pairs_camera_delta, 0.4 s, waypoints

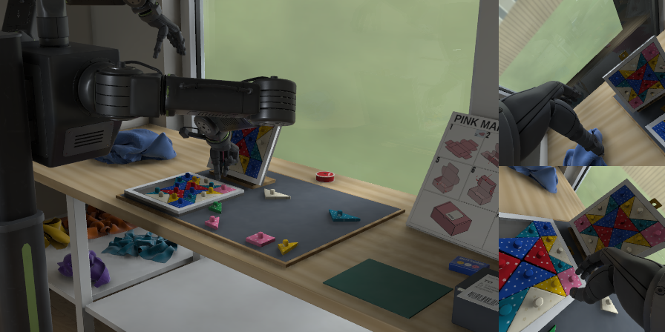R -77 21 1793, 0 95 30, 27 -29 92, 23, tips 13 22 105, 20 57 105, 5 57 105, -8 34 55, -18 33 50. L -227 -322 1929, 0 96 29, -71 21 -68, 81, tips 13 10 103, 18 -89 104, 3 -90 105, -11 -90 102, -24 -88 86. Base. Camera 624, 0 -96 -29

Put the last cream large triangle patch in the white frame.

R: position x=+133 y=+13 z=+7 rotation rx=-0.2 ry=+26.5 rz=+7.7 grip=-1 thumb thumb_x=+0 thumb_y=+0 thumb_z=+0 index index_x=+0 index_y=+0 index_z=+0 middle middle_x=+0 middle_y=-1 middle_z=+0 ring ring_x=+0 ring_y=+0 ring_z=+0 little little_x=+0 little_y=+0 little_z=+0 | L: position x=+0 y=+0 z=+0 rotation rx=+0.1 ry=+0.0 rz=+0.0 | base forward=+0 left=+0 turn_left=+0.0
